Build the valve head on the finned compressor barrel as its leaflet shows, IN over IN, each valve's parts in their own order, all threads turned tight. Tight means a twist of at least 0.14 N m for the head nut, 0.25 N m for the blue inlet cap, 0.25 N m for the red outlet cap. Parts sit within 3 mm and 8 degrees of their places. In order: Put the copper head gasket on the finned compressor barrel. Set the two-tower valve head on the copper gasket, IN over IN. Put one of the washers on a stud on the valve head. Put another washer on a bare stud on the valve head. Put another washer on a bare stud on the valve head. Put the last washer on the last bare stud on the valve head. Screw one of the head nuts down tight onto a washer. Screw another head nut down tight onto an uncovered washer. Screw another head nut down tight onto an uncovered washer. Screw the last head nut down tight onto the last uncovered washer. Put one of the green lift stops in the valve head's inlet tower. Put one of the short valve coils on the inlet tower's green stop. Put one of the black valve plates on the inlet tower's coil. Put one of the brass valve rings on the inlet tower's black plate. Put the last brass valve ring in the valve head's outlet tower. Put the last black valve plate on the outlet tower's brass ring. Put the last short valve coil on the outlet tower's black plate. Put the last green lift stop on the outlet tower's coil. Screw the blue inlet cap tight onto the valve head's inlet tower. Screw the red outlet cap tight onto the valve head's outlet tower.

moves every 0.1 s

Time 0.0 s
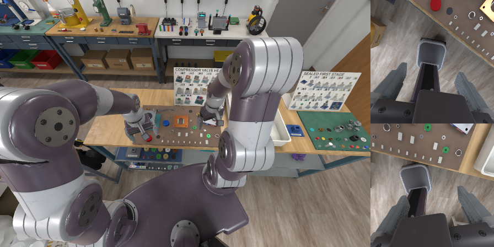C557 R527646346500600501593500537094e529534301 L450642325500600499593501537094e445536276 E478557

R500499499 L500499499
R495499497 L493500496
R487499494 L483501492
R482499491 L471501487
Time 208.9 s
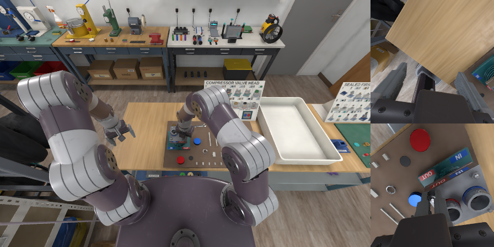C555 R497685353501600500411500545012e516570318 L415664339500600500588500548094e432548303 E500555

R501500499500552500500
R502500499500553500500
R502500499500552500500
R502500499500552499500
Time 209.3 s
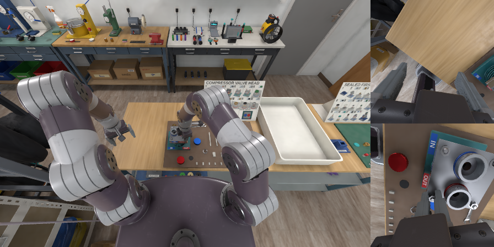C555 R497685353500600500471500596012e516570318 L415664339500600500588500548094e433548303 E500555

R502500499500552499500
R502500498500552500500
R502500498500552500500
R502500498500552499500
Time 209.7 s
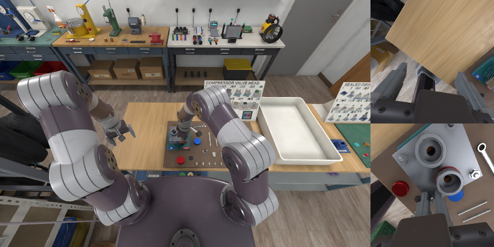C555 R497685353500600500549500587012e516570318 L415664339500600500588500548094e432548303 E500555

R502500498500553499500
R502500498499552500500
R502500498499552500500
R501500498500552500500
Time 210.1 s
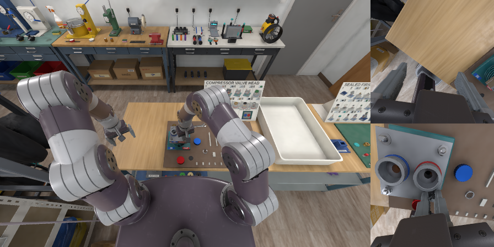C555 R497685353500600500597500525012e516570318 L415664339500600500588500548094e432548303 E500555

R501500497500552499500
R501500497500552499500
R501500497500552500500
R501500498500553500500
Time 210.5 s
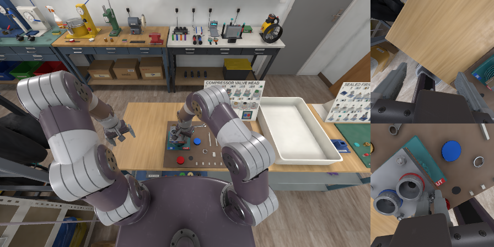C555 R496685353500600500590500456012e516570318 L415664339500600500588500548094e432548303 E500555

R501500498500552500500
R501500498500551500500
R500500498500552500500
R500500498500553500500
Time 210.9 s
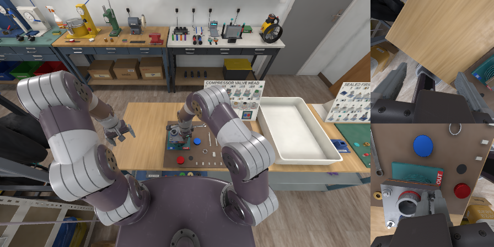C555 R497685353500600500520500402012e516570318 L415664339500600500588500548094e432548303 E500555

R500500498500552500500
R500500498500551500500
R500500498500549500500
R500499499500531500500
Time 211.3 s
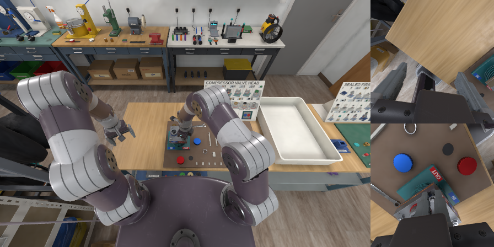C555 R497685353500600500450500413012e516570318 L415664339500600500588500548094e432548303 E500555

hold
hold
R500499499500500500500
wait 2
R500499499500500500510
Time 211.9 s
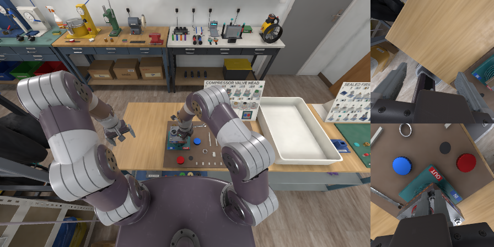C555 R496685353500600500447500415012e516570318 L415664339500600500588500548094e432548303 E500555

R500499499500500500506
hold
hold
R501500499500496500500
